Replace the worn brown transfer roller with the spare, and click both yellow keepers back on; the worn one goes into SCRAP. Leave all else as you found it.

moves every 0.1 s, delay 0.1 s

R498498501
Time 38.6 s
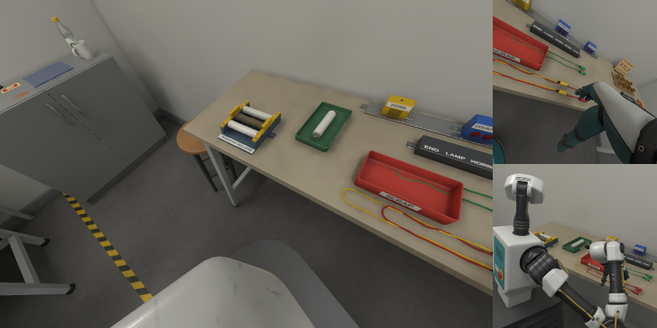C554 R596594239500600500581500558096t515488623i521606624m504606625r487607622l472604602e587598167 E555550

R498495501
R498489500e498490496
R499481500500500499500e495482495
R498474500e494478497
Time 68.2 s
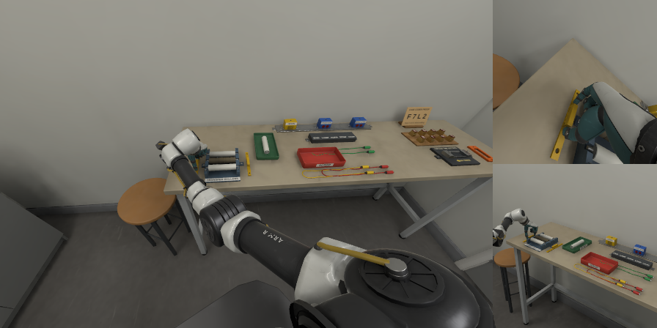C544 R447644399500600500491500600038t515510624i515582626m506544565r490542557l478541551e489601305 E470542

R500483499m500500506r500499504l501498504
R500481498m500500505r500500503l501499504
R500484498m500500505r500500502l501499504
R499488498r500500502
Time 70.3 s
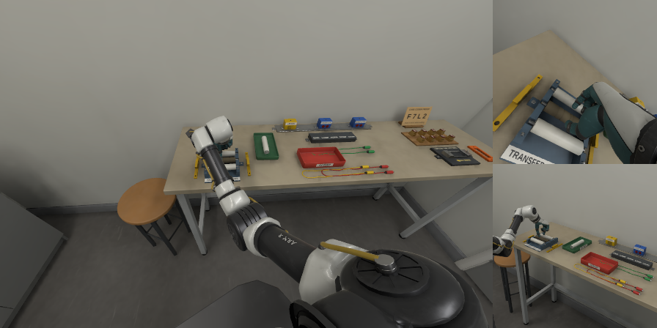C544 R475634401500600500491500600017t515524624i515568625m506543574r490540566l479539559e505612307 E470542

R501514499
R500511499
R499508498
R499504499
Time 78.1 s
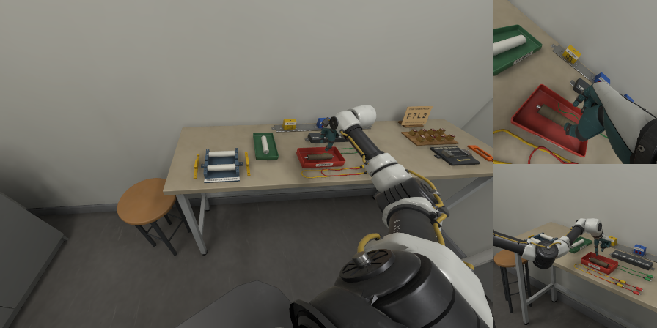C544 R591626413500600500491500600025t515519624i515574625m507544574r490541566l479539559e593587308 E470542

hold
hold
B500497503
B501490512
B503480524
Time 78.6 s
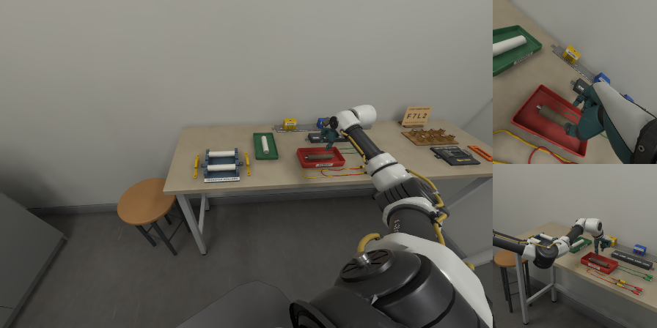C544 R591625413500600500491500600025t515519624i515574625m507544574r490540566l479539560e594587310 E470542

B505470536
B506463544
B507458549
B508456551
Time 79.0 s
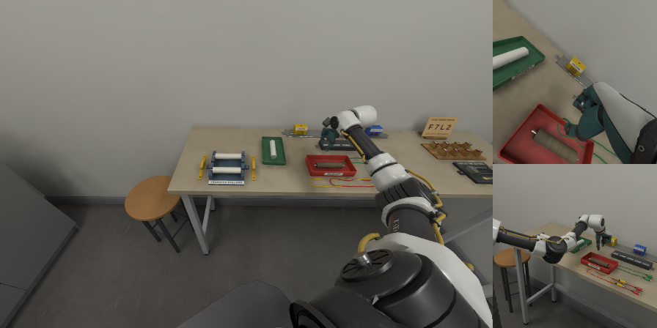C544 R592626413500600500492500600025t515519624i515574625m507544574r490540566l479539560e593587309 E470542

B507458550
B506463545
B505469538
B504478527
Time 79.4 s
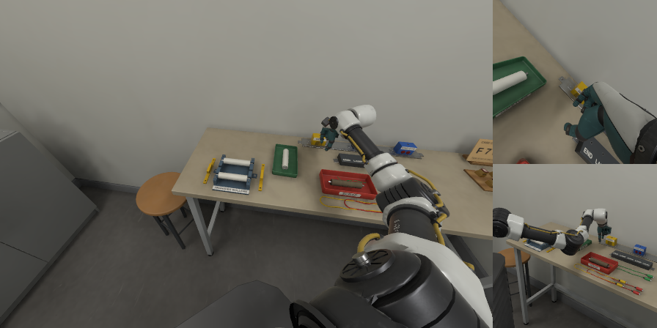C545 R590626413500600500491500600025t515519624i515574625m507544574r490540566l479539560e592587308 E470542

B502488515
hold
hold
hold
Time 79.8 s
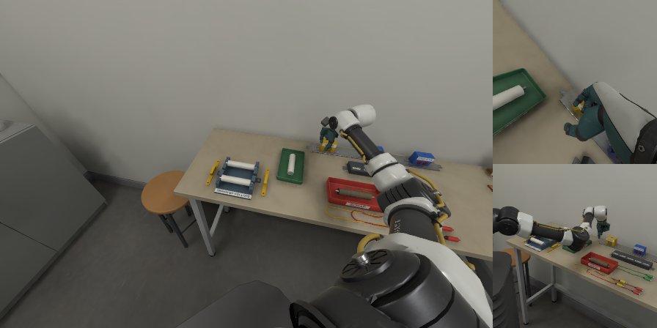C545 R590626412500600499491501600025t515519624i515574625m507544574r490540566l479539560e592586307 E470542

hold
hold
R501500500
hold
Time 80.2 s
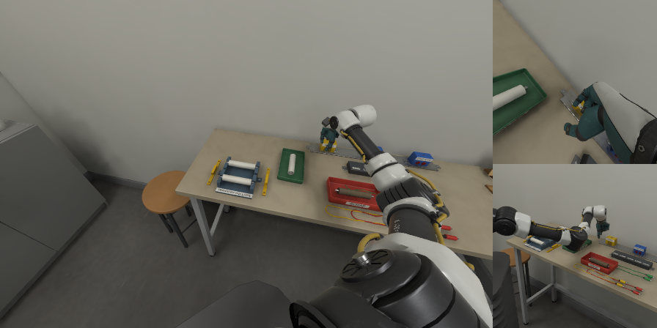C544 R591626413500600500491500600025t515519624i515574625m507544574r490540566l479539560e593587309 E470542

hold
hold
hold
R493499496500493500500
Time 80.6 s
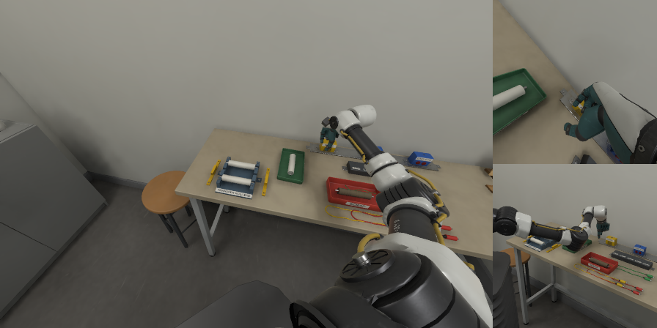C544 R591625413500600500491500600025t515519624i515574625m507544574r490540566l479539560e593587308 E470542

R485500494500487500500
R482499492500484500500
R481498491500482500500
R481499491500482500500
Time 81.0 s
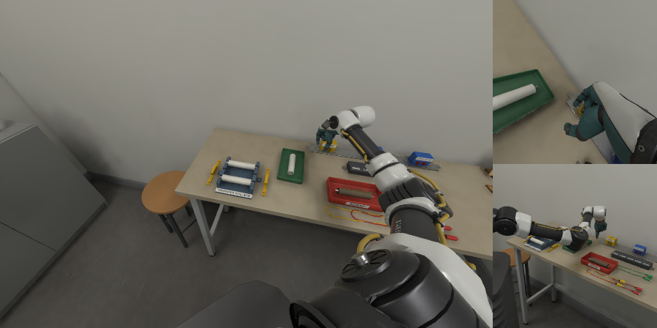C544 R586626411500600499476501597025t515519624i515574625m507544574r490540566l479539560e594586308 E470542

R481500492500482500500
R480500492500482501500
R481500492500483501500
R481499492501483500500
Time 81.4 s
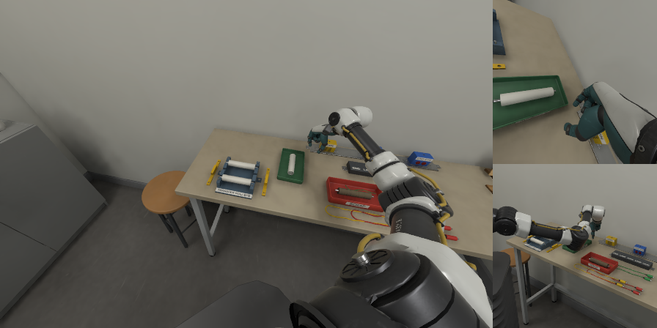C544 R578627408500600499450500587025t515519624i515574625m507544574r490540566l479539560e594586308 E470542

R481499492500483500500
R481499492500483500500
R481500492500482501500
R482500492500482500500
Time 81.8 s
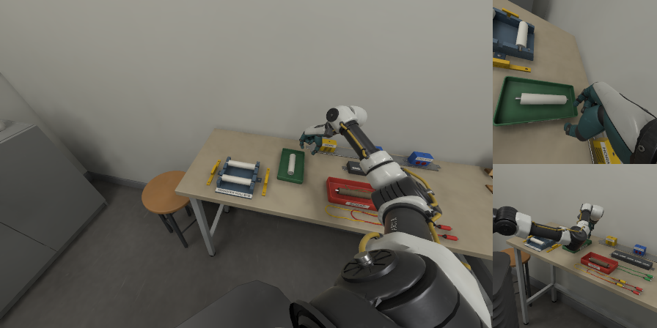C544 R570627405500600500429500571025t515519624i515574625m507544574r490540566l479539560e591588310 E470542

R481500492500482500500
R481499492500483500500
R482500492500483500500
R483504492500483500500
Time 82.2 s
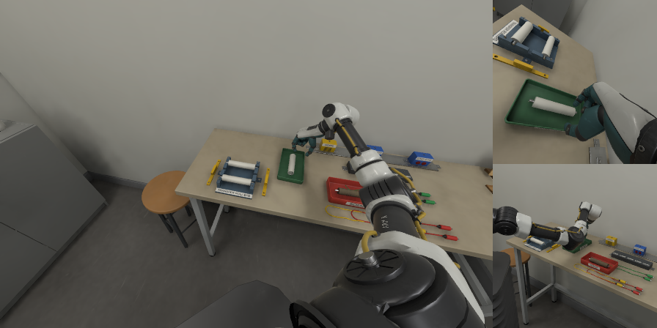C544 R561628402500600500411500547025t515519624i515574625m507544574r490540566l479539560e583591315 E470542

R485508493500484500500
R489510495500488500500
R494510497500493500500
R497508497
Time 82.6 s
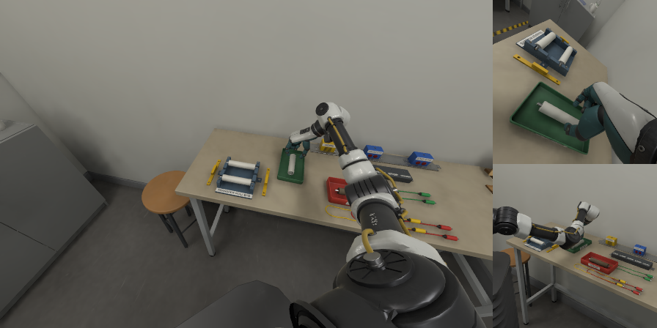C544 R556632400500600500404500528025t515519624i515574625m507544574r490540566l479539560e578593317 E470542

R499504497
R500501498
hold
hold
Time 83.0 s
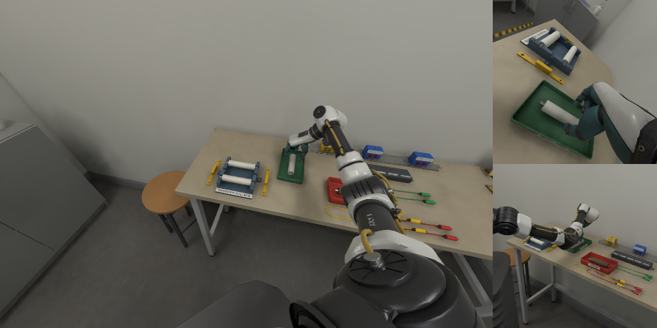C544 R555635400500600500403500526025t515519624i515574625m507544574r490540566l479539560e577594317 E470542

hold
R499506498t500505500i500495500
R499514499
R499516499
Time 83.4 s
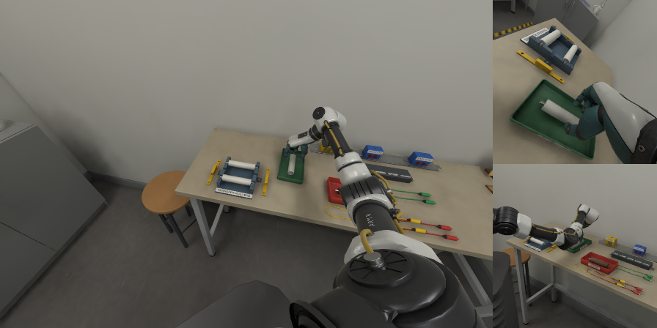C544 R555637400500600500403500526021t515521624i515572625m507544574r490540566l479539560e577595317 E470542

R499513498t500504500i500495500
R500508498t500504500
R500504498i500495500
R499501498500500500500t499504500i500495500
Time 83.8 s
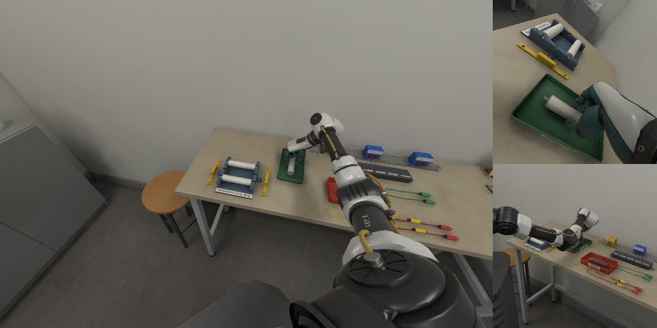C544 R555643400500600500403500526014t515526624i515567625m507544574r490540566l479539560e575597317 E470542

Rt500501500i500499500
Rt500506499i501495499l500500499
Rt501511497i502490497m500500497r500500497l501500497
Rt501515496i502486496
Rm500500497r500500497
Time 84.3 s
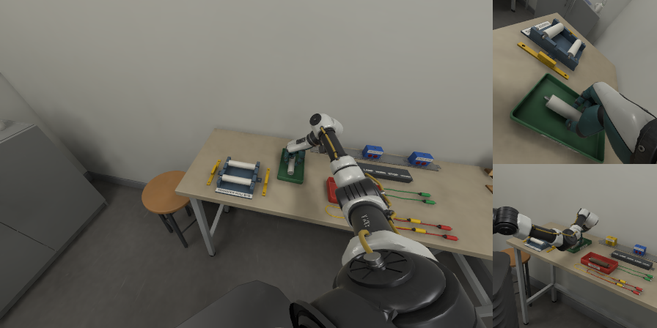C544 R555644400500600500403500526012t515527624i515565625m507544573r490540565l479539558e574597317 E470542

Rt501514496i502485496m500500497r500500497l501500497
R500496498m500500497
R500489498i502486496m500500497r500500497
R500482499m500500497r500500497l500500498
